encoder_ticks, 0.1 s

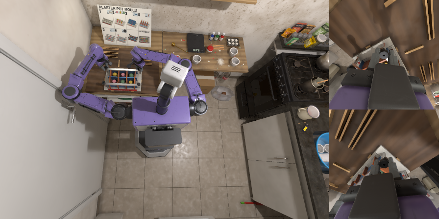R joints 98 -8 83 66 68 104 -98, 473 137 98, 0 0 -100, -65 -76 0, 27. L joints 117 73 61 99 -51 -104 102, 490 408 98, 0 0 -100, 71 -70 0, 27. Torso joints 726. Base. Camera -181 78 1193, 26 -11 -96, -7 -99 10
3160,1955,2993,2803,2820,3227,929,27,3376,2882,2745,3180,1469,869,3210,27,726,0,0,2048

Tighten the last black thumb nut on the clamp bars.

3135,1959,3025,2802,2768,3257,1412,0,3347,2889,2779,3183,1466,859,2721,0,726,0,0,2048
